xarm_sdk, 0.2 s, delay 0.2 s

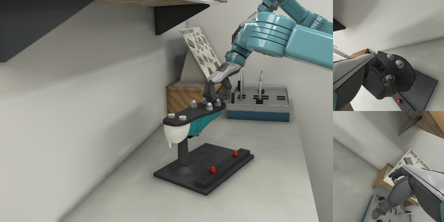R 533 -196 353, 0 0 -100, 100 0 0, 96, tips 15 -12 123, 21 106 124, 4 106 125. L 536 170 197, 0 0 -100, -53 -85 0, 7, tips 17 -30 106, 18 -62 108, 7 -43 75. Base. Camera 197 1125 470, 47 -84 -28, -88 -48 -5
right.set_servo_cartesian([532.6, -196.1, 353.2, -180.0, 0.0, 90.0])
right.set_gripper_position(850)
right.move_thumb(15.0, -12.0, 123.1)
right.move_index(21.2, 105.6, 124.3)
right.move_middle(4.0, 106.3, 125.3)
left.set_servo_cartesian([535.9, 169.5, 197.0, 179.9, -0.1, -31.8])
left.set_gripper_position(64)
left.move_thumb(17.1, -30.3, 106.5)
left.move_index(17.8, -61.8, 107.8)
left.move_middle(6.6, -43.2, 74.6)
base.move(0.0, 0.0, 0.0)

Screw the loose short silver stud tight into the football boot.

right.set_servo_cartesian([532.4, -195.6, 353.3, -180.0, 0.0, 90.0])
left.set_servo_cartesian([536.8, 170.7, 196.0, 180.0, 0.1, -64.0])
left.set_gripper_position(34)
left.move_thumb(17.4, -32.6, 104.5)
left.move_index(18.9, -57.3, 106.0)
left.move_middle(6.6, -43.2, 71.6)
base.move(0.1, 0.0, 0.0)
